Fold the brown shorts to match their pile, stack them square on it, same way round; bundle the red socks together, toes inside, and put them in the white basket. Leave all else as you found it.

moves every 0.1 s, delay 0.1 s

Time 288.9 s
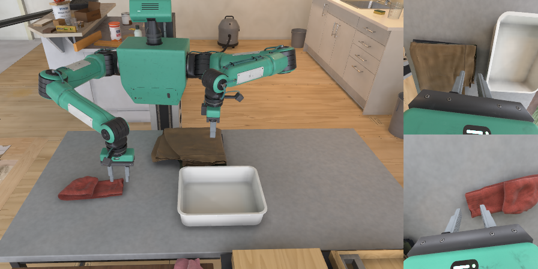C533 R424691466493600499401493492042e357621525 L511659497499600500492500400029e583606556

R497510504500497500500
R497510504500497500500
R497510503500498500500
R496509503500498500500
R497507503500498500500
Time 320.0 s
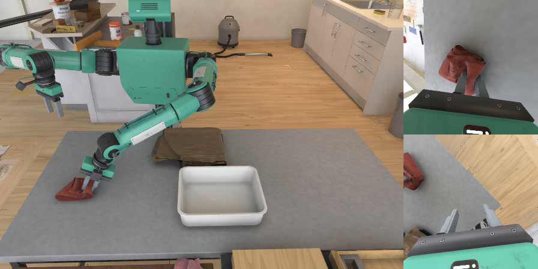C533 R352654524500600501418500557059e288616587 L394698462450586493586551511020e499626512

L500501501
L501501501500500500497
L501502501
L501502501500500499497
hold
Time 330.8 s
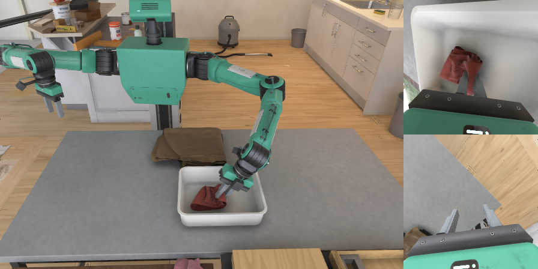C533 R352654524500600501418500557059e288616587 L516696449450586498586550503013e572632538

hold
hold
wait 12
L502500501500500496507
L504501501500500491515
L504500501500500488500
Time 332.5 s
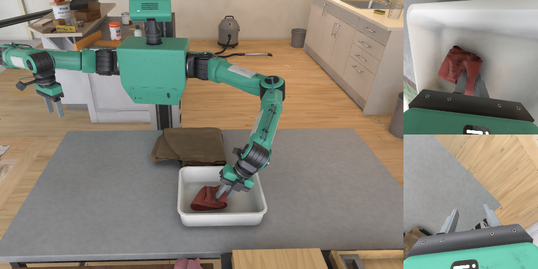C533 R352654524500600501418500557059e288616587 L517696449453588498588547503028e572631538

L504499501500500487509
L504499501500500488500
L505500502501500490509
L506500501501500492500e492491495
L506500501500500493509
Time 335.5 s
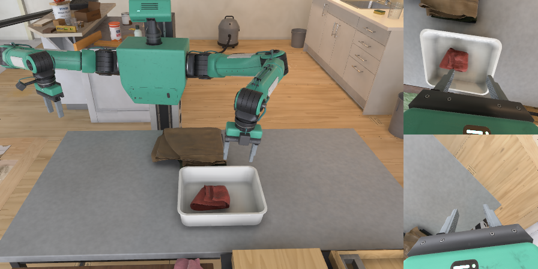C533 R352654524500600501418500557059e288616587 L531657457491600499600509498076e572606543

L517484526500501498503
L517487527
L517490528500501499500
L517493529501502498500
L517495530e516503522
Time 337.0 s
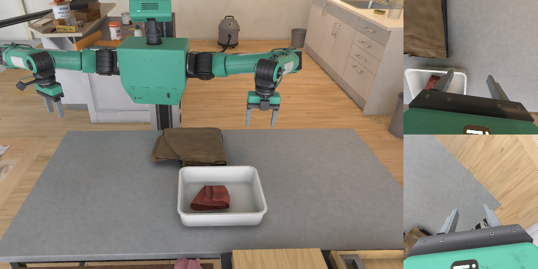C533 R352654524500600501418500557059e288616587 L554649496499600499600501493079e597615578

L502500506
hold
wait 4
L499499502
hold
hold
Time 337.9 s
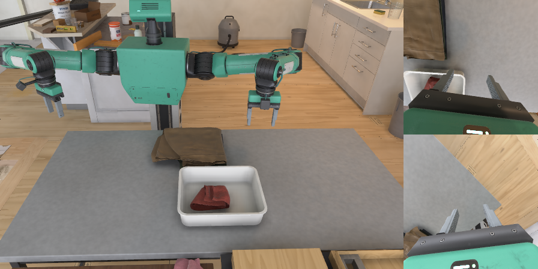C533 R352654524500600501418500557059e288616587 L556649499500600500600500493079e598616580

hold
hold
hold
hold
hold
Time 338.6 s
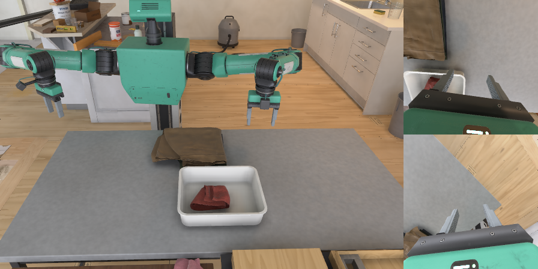C533 R352654524500600501418500557059e288616587 L555649499500600500600500493079e598616580

hold
hold
hold
hold
hold
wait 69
done
